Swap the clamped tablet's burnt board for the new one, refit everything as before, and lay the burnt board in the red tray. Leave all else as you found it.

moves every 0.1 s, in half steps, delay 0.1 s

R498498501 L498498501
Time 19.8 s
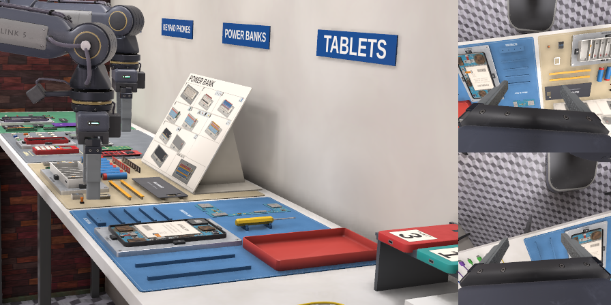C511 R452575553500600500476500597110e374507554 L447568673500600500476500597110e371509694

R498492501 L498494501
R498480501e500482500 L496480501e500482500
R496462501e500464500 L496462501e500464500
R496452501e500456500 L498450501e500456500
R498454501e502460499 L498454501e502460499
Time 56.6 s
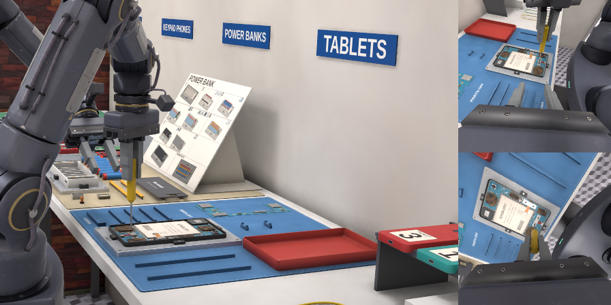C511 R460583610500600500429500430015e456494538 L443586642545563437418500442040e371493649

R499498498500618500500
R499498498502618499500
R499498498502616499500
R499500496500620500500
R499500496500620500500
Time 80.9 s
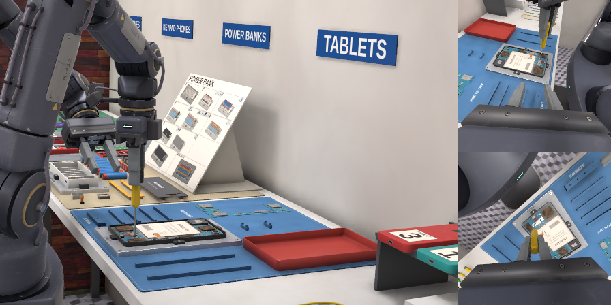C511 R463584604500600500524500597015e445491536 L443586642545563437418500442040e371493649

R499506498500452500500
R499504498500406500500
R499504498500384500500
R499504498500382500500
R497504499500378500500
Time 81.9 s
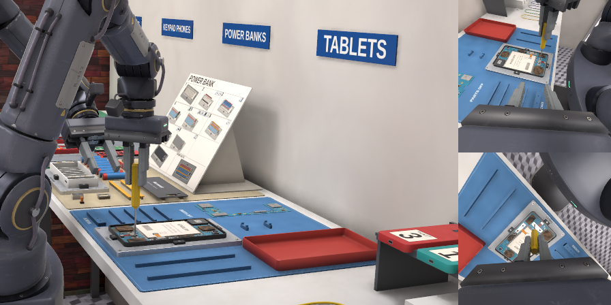C511 R463584604500600500400500502015e455493533 L443586642545563437418500442040e371493649

R499504498500380500500
R497504499500378500500
R497504497500378500500
R499504496500380500500
R499504496500378500500
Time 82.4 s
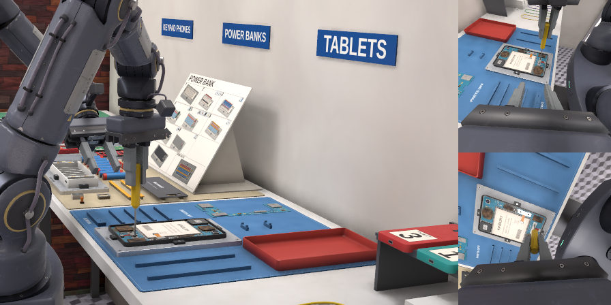C511 R463584604501600500454500411015e460496532 L443586642545563437418500442040e371493649

R499504496500378500500
R499504496500378500500
R499504496500378500500
R499504498500378500500
R499504498498382501500
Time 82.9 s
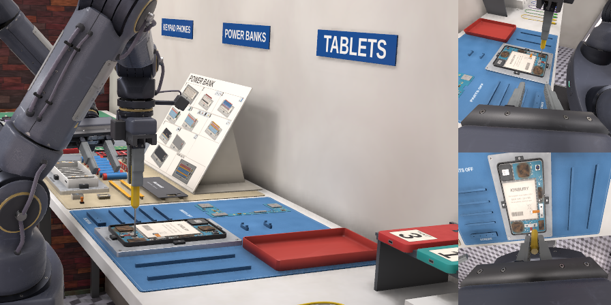C511 R463584604501600500560500420015e467500530 L443586642545563437418500442040e371493649

R499504498500380500500
R499500498500394500500
R499494498500472500500
R499488498500554500500
R497488497502600499500
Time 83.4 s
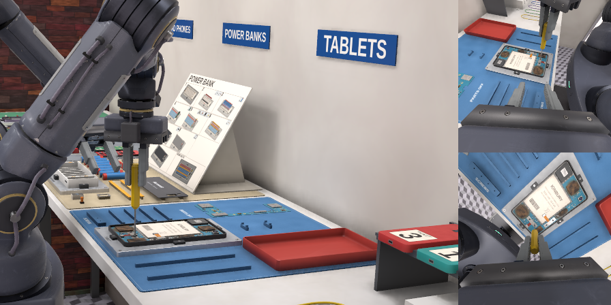C511 R463584604500600499596500473015e471502530 L443586642545563437418500442040e371493649

R497494499502614499500
R499498498500614500500
R500500500500618500500
R497500499500620500500
R497498499500616500500
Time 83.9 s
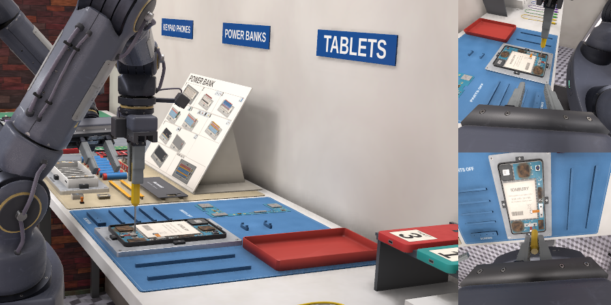C511 R463583604500600500509500400015e463497531 L443586642545563437418500442040e371493649

R499498498502614499500
R499498498502618499500
R499500498500618500500
R500498500500616500500
R499498498500618500500
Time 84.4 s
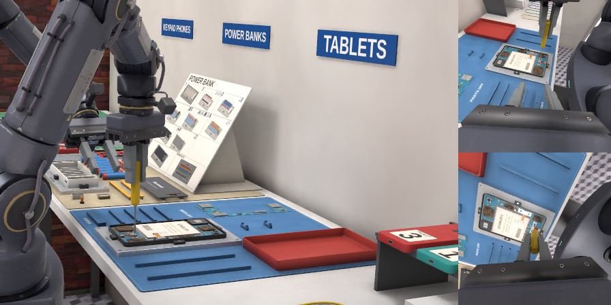C511 R463583604500600500422500437015e456494532 L443586642545563437418500442040e371493649

R499498498500618500500
R499500498500620500500
R499500498500618500500
R497498497500616500500
R499498496500618500500
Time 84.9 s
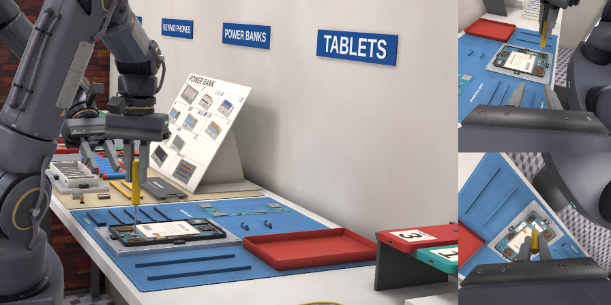C511 R463583604500600500415500553015e451492534 L443586642545563437418500442040e371493649

R499498498502616499500
R499498498502610499500
R499500496500568500500
R499500496500524500500
hold
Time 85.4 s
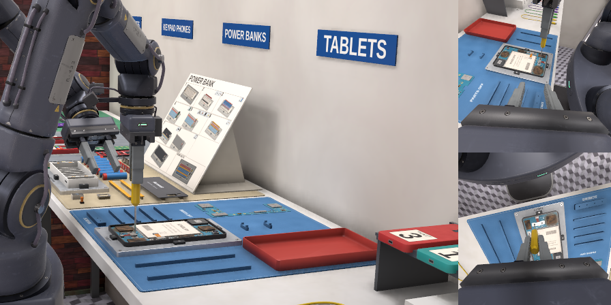C511 R463583604500600500473500596015e448491535 L443586642545563437418500442040e371493649

hold
R499500498500530500500
R499500498500558500500
R497500499500568500500
R497502499500564500500
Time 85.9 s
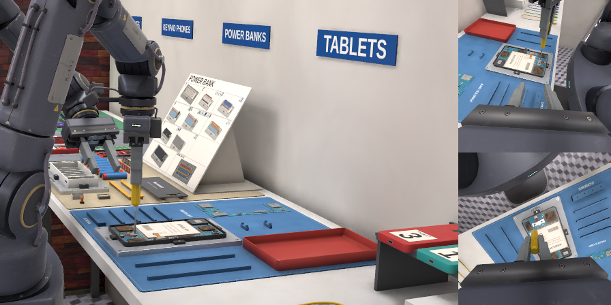C511 R463583604500600500508500600015e446491536 L443586642545563437418500442040e371493649

R499506498500542500500
R499508498502506499500
R499504498502452499500
R497502499500404500500
R497502499500386500500
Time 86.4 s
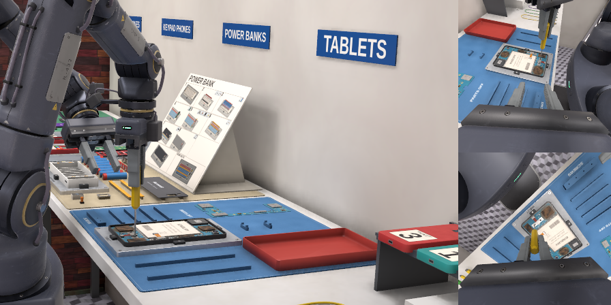C511 R463585604500600500501500600015e447491536 L443586642545563437418500442040e371493649

R498502501500382500500
R497502499500380500500
R497502499500380500500
R499502498500380500500
R499502498500380500500
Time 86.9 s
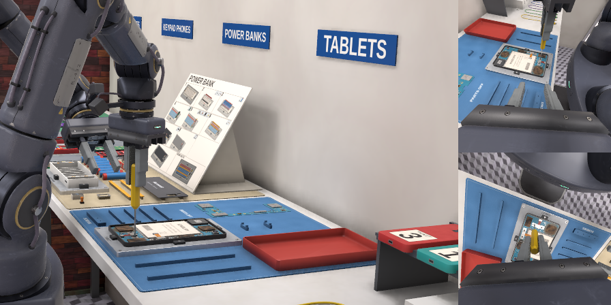C511 R463584604501600500411501546015e452493534 L443586642545563437418500442040e371493649

R499502498500378500500
R499502498500380500500
R499502498500380500500
R497502499500380500500
R497502499500378500500
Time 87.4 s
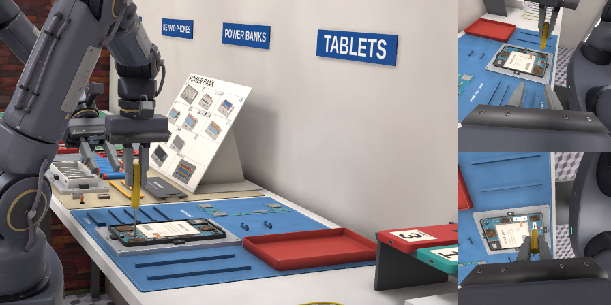C511 R463584604500600500420500440015e458495533 L443586642545563437418500442040e371493649

R497502499500380500500
R499502496500380500500
R499502496502380499500
R499502496500382500500
R499502498500380500500
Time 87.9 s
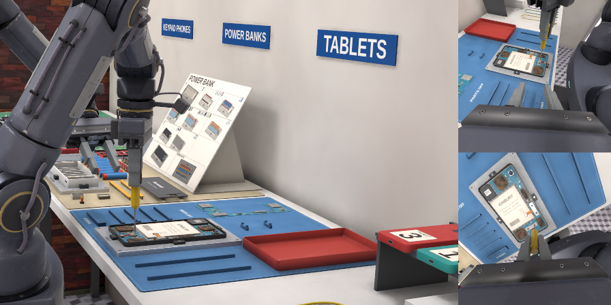C511 R463584604501600500519500402015e465498531 L443586642545563437418500442040e371493649

R499502498500378500500
R499502498500382500500
R499502498500380500500
R499500498501396502500
R499494498501472502500
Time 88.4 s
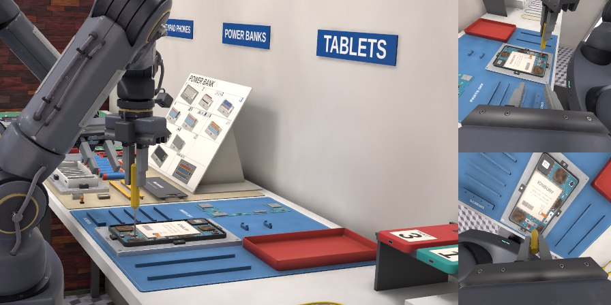C511 R463584604501600500596499473015e472503530 L443586642545563437418500442040e371493649

R497488499500556500500
R497488499500600500500
R497494499502614499500
R499498498502618499500
R499500498500618500500
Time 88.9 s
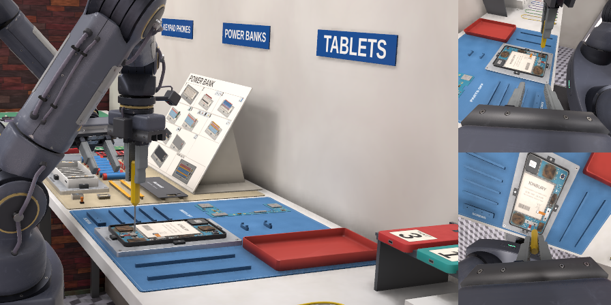C511 R463583604500600500560500420015e465499530 L443586642545563437418500442040e371493649

R500500500500616500500
R498498501500618500500
R497498499500616500500
R497498499500620500500
R499500498500618500500
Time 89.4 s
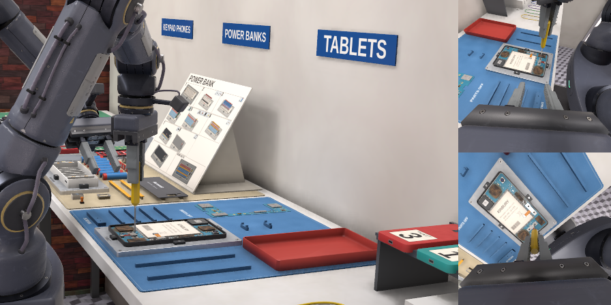C511 R463583604500600500456500410015e459495532 L443586642545563437418500442040e371493649

R499498498500618500500
R499498498500618500500
R499498498500618500500
R499500498500616500500
R499500498500618500500
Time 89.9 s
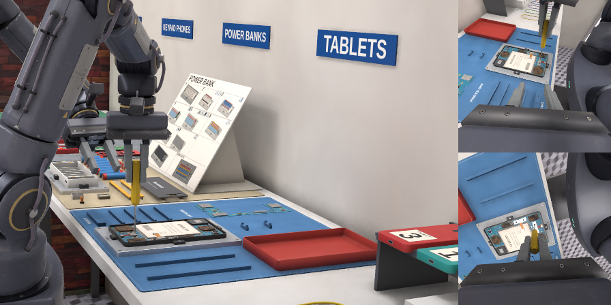C511 R463583604500600500400500500015e453493533 L443586642545563437418500442040e371493649

R499498496500618500500
R499498496500616500500
R499498496500620500500
R499498498502608499500
R499498498502568499500
